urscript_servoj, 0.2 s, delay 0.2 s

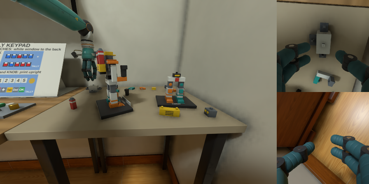R joints 41 -11 146 44 86 23 88, -127 -243 275, -62 -1 -78, 52 74 -42, 25, tips 0 -22 145, 12 21 147, -12 21 147. L joints 127 76 -112 68 -65 76 31, 607 417 865, 0 0 -100, 94 33 0, 40, tips 0 29 145, 12 -28 147, -12 -28 146. Torso joints 370. Base. Head 16 17. Camera 183 26 937, 92 27 -29, 28 -96 0
servoj([0.7214, -0.1997, 2.5550, 0.7624, 1.5055, 0.4090, 1.5369]) # right
rq_move(204) # right
set_thumb([0.000, -0.022, 0.145]) # right
set_index([0.012, 0.021, 0.147]) # right
set_middle([-0.012, 0.021, 0.147]) # right
servoj([2.2114, 1.3224, -1.9513, 1.1819, -1.1317, 1.3262, 0.5460]) # left
rq_move(173) # left
set_thumb([0.000, 0.029, 0.145]) # left
set_index([0.012, -0.028, 0.147]) # left
set_middle([-0.012, -0.028, 0.146]) # left
set_torso([0.370])
set_base([0.000, 0.000, 0.0000])
set_head([0.2834, 0.2989])

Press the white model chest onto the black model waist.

servoj([0.7211, -0.2000, 2.5547, 0.7620, 1.5053, 0.4092, 1.5377]) # right
rq_move(203) # right
set_thumb([0.000, -0.021, 0.146]) # right
servoj([2.1910, 1.3214, -1.9492, 1.1791, -1.1313, 1.3065, 0.5411]) # left
set_thumb([0.000, 0.030, 0.145]) # left
set_index([0.012, -0.028, 0.146]) # left
set_head([0.2820, 0.2999])
